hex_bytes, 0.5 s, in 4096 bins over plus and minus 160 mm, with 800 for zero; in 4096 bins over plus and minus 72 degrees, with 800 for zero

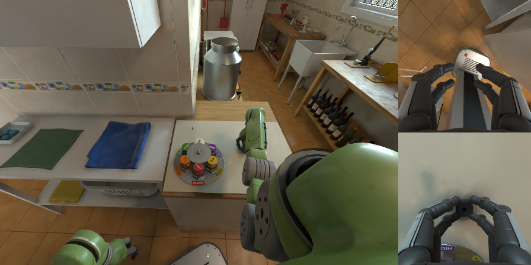R 268 722 536, 0 100 0, 53 0 -85, 17, tips 18 -16 146, 18 17 146, -18 15 147, -18 -17 146. L -264 678 26, 0 100 0, 67 0 74, 40, tips 18 28 147, 18 -28 146, -18 -28 146, -18 28 147. Base. Camera 754, 0 74 68, 100 0 0

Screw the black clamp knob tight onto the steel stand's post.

800800800800800800FFF80185A7DF8007867D28007757C880087C7D3800800800800800800AF6800800800800800800800800800800800800800800800
